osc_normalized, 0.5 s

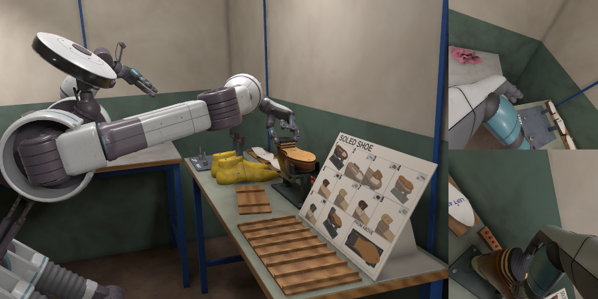R 855 185 202, 2 -61 -79, 100 5 -1, 36, tips 22 18 153, 22 94 154, 9 55 79. L 359 664 395, 77 -28 -58, -11 -94 31, 119, tips 21 14 152, 30 -130 154, 6 -130 154. Base. Camera 383 -1265 531, 15 96 -23, 98 -17 -6

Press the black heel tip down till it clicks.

[-0.026, -0.035, 0.079, 0.000, 0.000, 0.000, 0.25, 0.000, -0.068, 0.003, -0.003, 0.076, 0.004, 0.000, -0.003, 0.022, 0.000, 0.000, 0.000, 0.000, 0.000, 0.000, -1.00, 0.000, 0.000, 0.000, 0.000, 0.000, 0.000, 0.000, 0.000, 0.000, 0.000, 0.000, 0.000]
